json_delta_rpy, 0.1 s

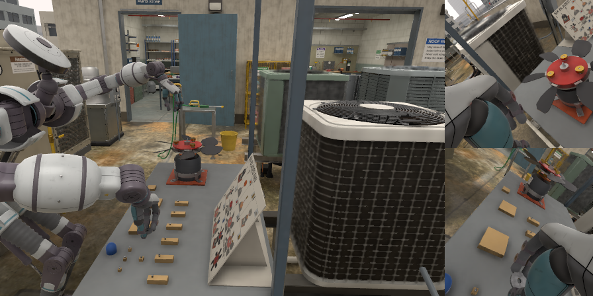R 596 -447 76, 0 -1 -100, 29 96 -1, 25, tips 21 35 153, 33 79 155, 9 81 154. L 637 413 331, 0 0 -100, -89 46 0, 28, tips 22 -34 153, 34 -82 154, 9 -82 154. Base. Camera 752 -1294 637, 10 94 -31, 99 -10 2

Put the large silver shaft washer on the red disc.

{"right": {"position": {"x": 5.8, "y": 25.5, "z": 12.6}, "grip": 0.08}}
